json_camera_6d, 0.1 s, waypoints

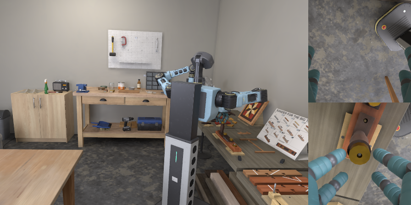R 571 158 1815, -4 98 21, -92 5 -40, 34, tips 18 -25 131, 19 25 131, -19 25 131, -19 -25 131. L 338 -98 1968, -4 98 21, 15 22 -96, 112, tips 18 66 131, 19 -66 131, -19 -66 131, -19 66 131. Base. Camera 660, 4 -98 -21
{"right": {"position": [0.571, 0.158, 1.815], "rotation": [0.399, 0.208, -0.893, -0.916, 0.052, -0.397], "gripper": 0.034, "thumb": [0.018, -0.025, 0.131], "index": [0.019, 0.025, 0.131], "middle": [-0.019, 0.025, 0.131], "ring": [-0.019, -0.025, 0.131]}, "left": {"position": [0.338, -0.098, 1.968], "rotation": [0.988, 0.006, 0.157, 0.152, 0.216, -0.964], "gripper": 0.112, "thumb": [0.018, 0.066, 0.131], "index": [0.019, -0.066, 0.131], "middle": [-0.019, -0.066, 0.131], "ring": [-0.019, 0.066, 0.131]}, "base": [0.000, 0.000, 0.000]}

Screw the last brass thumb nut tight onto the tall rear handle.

{"right": {"position": [0.566, 0.158, 1.813], "rotation": [0.646, 0.184, -0.740, -0.762, 0.109, -0.638], "gripper": 0.034, "thumb": [0.018, -0.025, 0.131], "index": [0.019, 0.026, 0.131], "middle": [-0.019, 0.024, 0.132], "ring": [-0.019, -0.025, 0.131]}, "left": {"position": [0.338, -0.098, 1.968], "rotation": [0.986, 0.006, 0.165, 0.160, 0.215, -0.963], "gripper": 0.111, "thumb": [0.018, 0.066, 0.131], "index": [0.019, -0.066, 0.131], "middle": [-0.019, -0.066, 0.131], "ring": [-0.019, 0.066, 0.131]}, "base": [-0.001, -0.001, 0.000]}
